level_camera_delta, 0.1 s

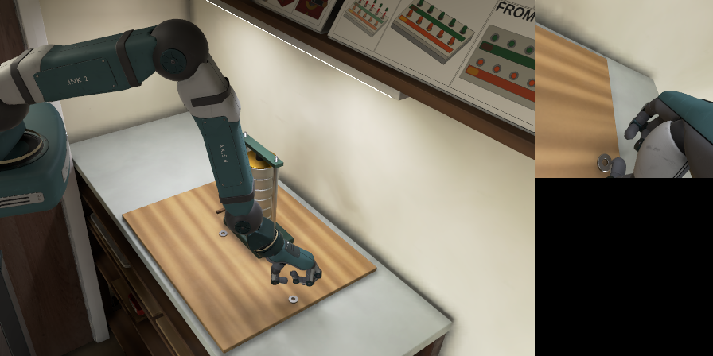R 89 875 836, 0 100 0, 100 0 -2, 16, tips 17 25 105, 17 69 107, 6 44 73. Base. Camera 928, 2 57 82, 100 -3 0

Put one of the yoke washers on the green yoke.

R501521493500501500502t500498501i500502501m500500500 B500500500
